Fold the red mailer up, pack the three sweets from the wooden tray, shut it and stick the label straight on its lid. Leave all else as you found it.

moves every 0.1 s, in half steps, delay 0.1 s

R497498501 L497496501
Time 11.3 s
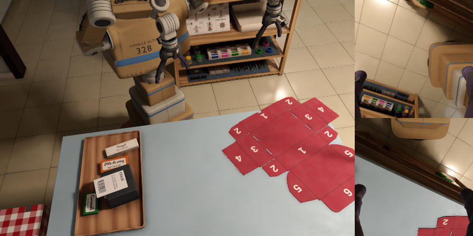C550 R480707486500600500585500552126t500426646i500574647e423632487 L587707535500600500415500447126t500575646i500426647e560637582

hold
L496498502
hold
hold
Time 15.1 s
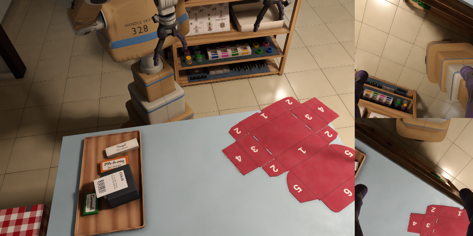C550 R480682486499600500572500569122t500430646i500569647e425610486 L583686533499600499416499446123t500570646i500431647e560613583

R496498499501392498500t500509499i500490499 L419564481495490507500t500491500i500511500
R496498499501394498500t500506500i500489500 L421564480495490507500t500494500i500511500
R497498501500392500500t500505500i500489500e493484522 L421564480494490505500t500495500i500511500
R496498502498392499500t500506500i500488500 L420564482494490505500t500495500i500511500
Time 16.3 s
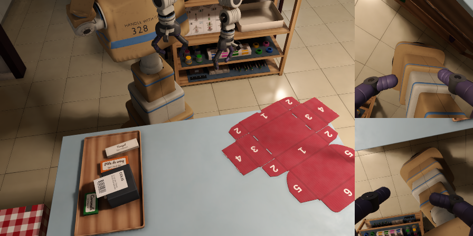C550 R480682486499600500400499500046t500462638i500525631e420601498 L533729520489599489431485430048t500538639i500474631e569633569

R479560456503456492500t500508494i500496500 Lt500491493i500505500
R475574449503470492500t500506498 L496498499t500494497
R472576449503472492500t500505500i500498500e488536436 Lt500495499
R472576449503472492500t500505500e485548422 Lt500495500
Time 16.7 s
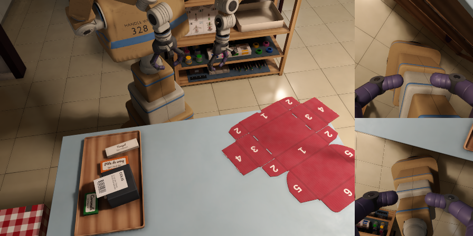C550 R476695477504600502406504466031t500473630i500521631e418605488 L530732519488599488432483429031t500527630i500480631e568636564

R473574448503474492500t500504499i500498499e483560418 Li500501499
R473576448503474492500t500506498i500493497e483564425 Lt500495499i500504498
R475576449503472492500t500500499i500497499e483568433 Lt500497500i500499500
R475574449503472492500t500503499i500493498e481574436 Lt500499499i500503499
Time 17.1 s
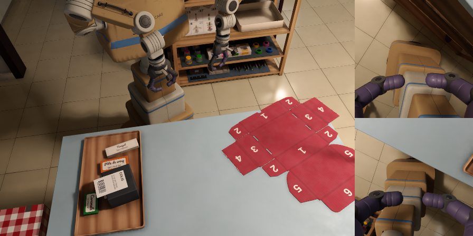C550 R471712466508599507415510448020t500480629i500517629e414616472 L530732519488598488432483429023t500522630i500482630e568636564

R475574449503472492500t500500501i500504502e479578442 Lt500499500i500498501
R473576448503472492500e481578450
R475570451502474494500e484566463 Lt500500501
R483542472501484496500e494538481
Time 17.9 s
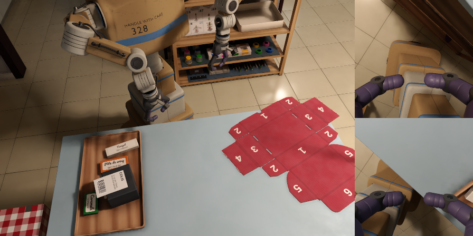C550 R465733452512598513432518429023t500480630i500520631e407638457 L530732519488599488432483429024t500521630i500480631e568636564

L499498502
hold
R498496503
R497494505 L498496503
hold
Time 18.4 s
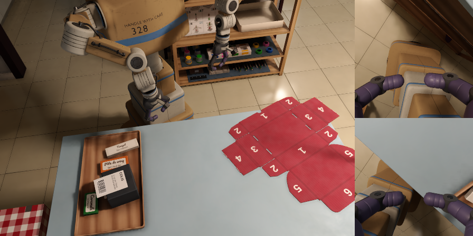C550 R465732452512598512432518429023t500480630i500520631e407637457 L530732519488599488432483429024t500521630i500480631e568636564

hold
hold
B501502499
B503507496
B507515491
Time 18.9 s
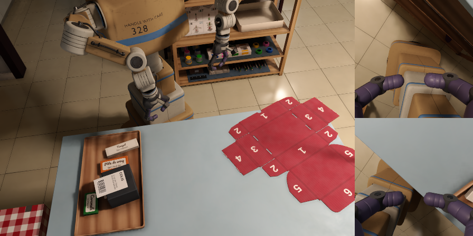C550 R465732452513598512432518429023t500480630i500520631e407637457 L530732519488599488432483429024t500521630i500480631e569636565

B511523487
B515530483
B518537478
B522544474
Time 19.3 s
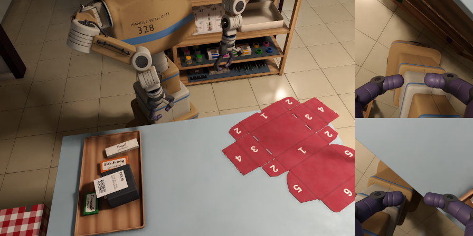C550 R471732452513598512430518431023t500480630i500520631e414637459 L538732517488599488430483431024t500521630i500480631e578636561

B525549472
B527553469
B529557466
B531562464
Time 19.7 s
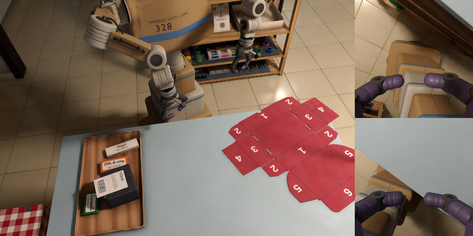C550 R484732452514598511424518437023t500480630i500520631e427637464 L557732511487599489424483437024t500521630i500480631e600636551

B531562464
B533565462
B532563463
B533563463
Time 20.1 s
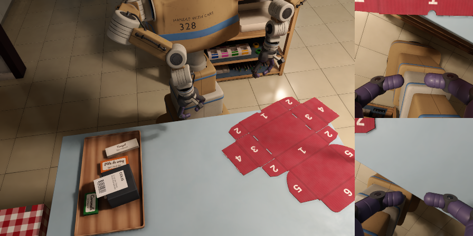C550 R502732451515598509418518446023t500480630i500520631e446637468 L580732501486599491418483446024t500521630i500480631e628636537

B531560465
B528556467
B526553469
B524548472
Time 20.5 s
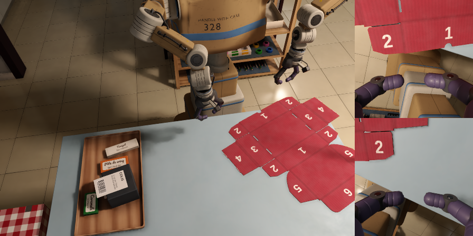C550 R518732447516598508412517455023t500480630i500520631e465637471 L602732489485598492412483455024t500521630i500480631e653636519

B522543475
B518536479
L496496502 B514529483
B510521488
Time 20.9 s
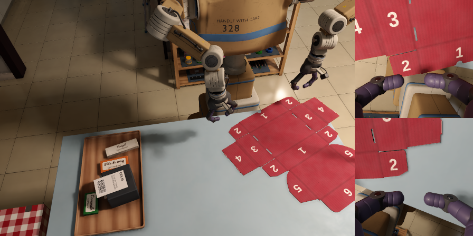C550 R530732443516598506409517462023t500480630i500520631e478637471 L616732479484598493409483462024t500521630i500480631e669636505

B506513493
hold
hold
hold
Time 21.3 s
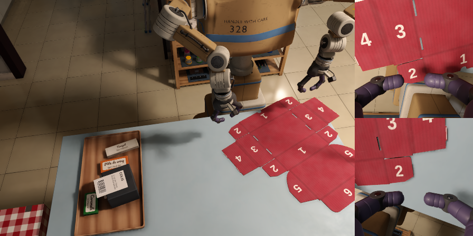C550 R534732442516598506408517464023t500480630i500520631e483637471 L621732475484598494408483464024t500521630i500480631e675636500

R511530502500494500500 L496530519500494500500
R524562504500488500500 L497562537500488500500
R528576505500484500500e535568478 L494576544500484500500
R527576506500484500500 L492574543500484500500
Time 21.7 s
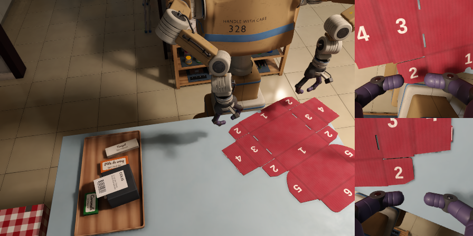C550 R536739442516598507410518460023t500480630i500520631e486641469 L620739479484599493410483460024t500521630i500480631e675641498

R526576508500484500500 L491574545500484500500
R523568506498486499500 L492568543497486501500e499578484
R515542503 L495542528e501556491
R505514503 L498514513500498500500e503524499
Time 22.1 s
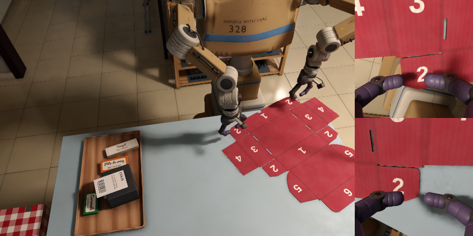C550 R542755443515598509415518450023t500480630i500520631e494654466 L619755488485599491415483450024t500521630i500480631e673655494

hold
hold
hold
hold
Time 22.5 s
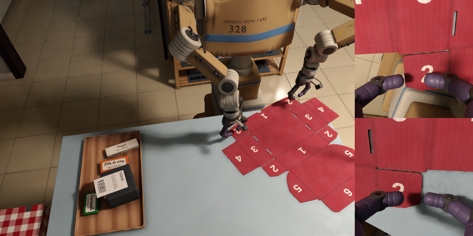C550 R542757443515598509416518449023t500480630i500520631e495656466 L618757489485599491416483449024t500521630i500480631e673658494

R497498501 L500496500
L498496499
hold
L499498502
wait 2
R501508503 L499508502
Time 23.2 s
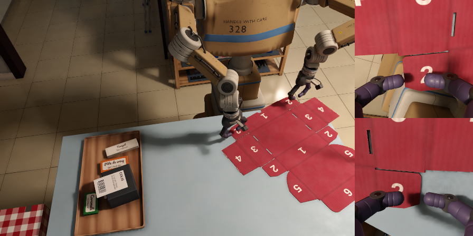C550 R542757443515598509416518449023t500480630i500520631e495656466 L618757489485599491415483449024t500521630i500480631e673657494

R501518503 L501520503
R501524503499498502500 L501524503
R502524504 L498522503
R510512507500500500500 L489512498
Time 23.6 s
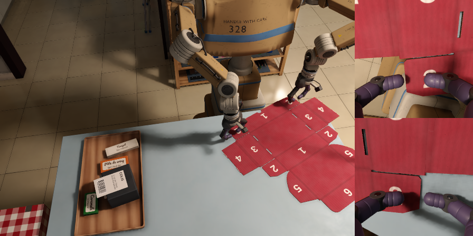C550 R542761443515598509416517449023t500480630i500520631e496658465 L619761489485599491415483449024t500521630i500480631e673661494

R511502515500502500500 L483502493
R496498527500508500500 L484496491500506500500
R477498540500514500500 L487496491497514501500
R463498550501520498500 L486496488497520501500
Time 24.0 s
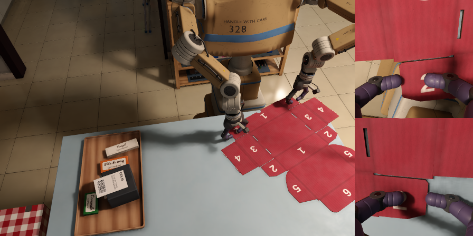C550 R543763445515599508415517451026t500480630i500522631e496660465 L617763488485599492415483451027t500521630i500477631e671662492

R460498555501524498500i500497499 L486496485500524500500i500505500
R458500561501528498500i500496499 L485496483500528500500i500505499
R461500561500528500500i500495499 L482496483499528502500i500506499
R463498562500528500500 L482498480499528502500i500507498
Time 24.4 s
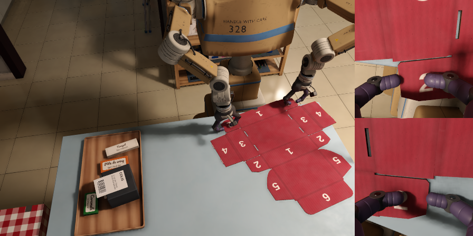C550 R535763456516599505408517466026t500480630i500523631e483659466 L615762485485599494408483466028t500521630i500476632e670662491

R466498557501526498500 L480498479499526502500
R472498551503522499500i500494499 L479498481499524502500i500508498
R479498541503518499500 L481500485499518502500
R489498526501512498500 L487500491499512502500i500508498
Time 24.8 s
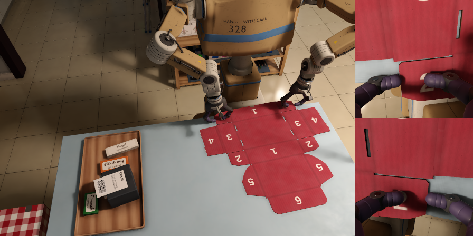C550 R528763467517599502403517483026t500480630i500522631e473660468 L611762481484599497403483484027t500521630i500477631e667661490

R498500513i500493498 Li500508498
Li500508498
Ri500493498 Li500509498
Ri500492498
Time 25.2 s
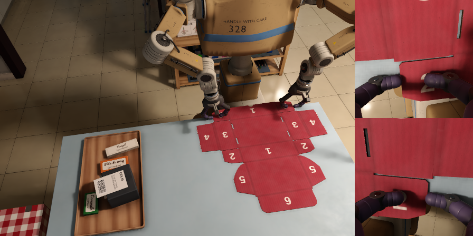C550 R526763470517599502402517488025t500480630i500522631e471660469 L611763480483599498402483489026t500521630i500478631e665661489

R503498502 Li500509498
R504498501500498500500 L493498500500498500500
R504490501 L493492500i500509498e495490497
R504482501i500492498 L492484502e497486498
R508478503 L492478502i500510497e498486499
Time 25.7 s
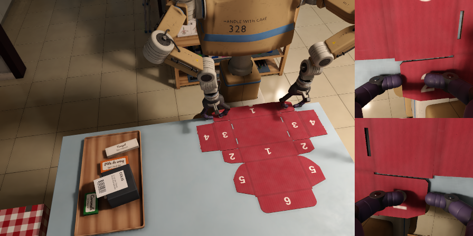C550 R526762469516599502402517488025t500480630i500522632e471660469 L610762480484599498402484488025t500521630i500479632e665660489

R511476505i500491497 L489474502i500510496e500482500
R515468503 L486468500e496480499
R519464504i500489496 L478464500e491474496
R530460506i500488495 L470460499i500511495
